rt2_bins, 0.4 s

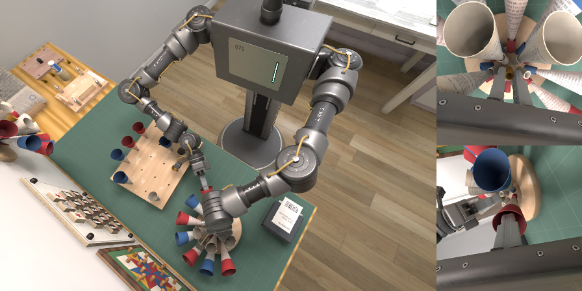R 573 19 102, 62 68 -38, -24 -29 -92, 0. L 674 124 82, 10 -4 -99, -37 -93 0, 14. Base. Camera 665 190 925, -32 -25 -91, -49 87 -7

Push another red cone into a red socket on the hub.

0 113 112 141 126 129 128 246 129 130 129 129 128 129 188 128 128 128
